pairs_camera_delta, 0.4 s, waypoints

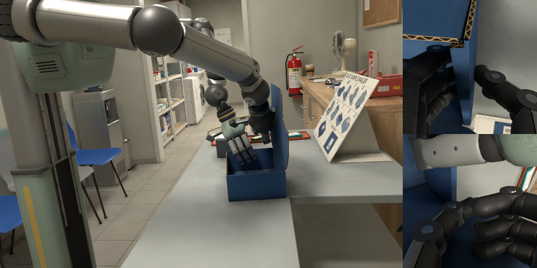R 207 13 1109, 26 55 79, -17 -78 60, 0, tips 0 0 145, 23 11 108, 0 11 108, -23 11 108. L 156 80 1137, 46 89 6, 16 -15 98, 5, tips 0 11 144, 23 -12 144, 0 -11 146, -23 -10 146. Base. Camera 393, -10 -97 -22

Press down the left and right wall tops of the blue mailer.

R: position x=-1 y=+11 z=+5 rotation rx=-0.2 ry=-1.8 rz=-0.3 thumb thumb_x=+0 thumb_y=+0 thumb_z=+1 index index_x=+0 index_y=+0 index_z=+0 middle middle_x=+0 middle_y=+0 middle_z=+0 ring ring_x=+0 ring_y=+0 ring_z=+1 | L: position x=+0 y=+1 z=+0 rotation rx=+0.0 ry=+0.1 rz=-0.2 grip=-5 thumb thumb_x=+0 thumb_y=-9 thumb_z=-4 index index_x=+0 index_y=+6 index_z=-2 middle middle_x=+0 middle_y=+4 middle_z=-2 ring ring_x=+0 ring_y=+11 ring_z=-5 | base forward=+0 left=+0 turn_left=+0.0
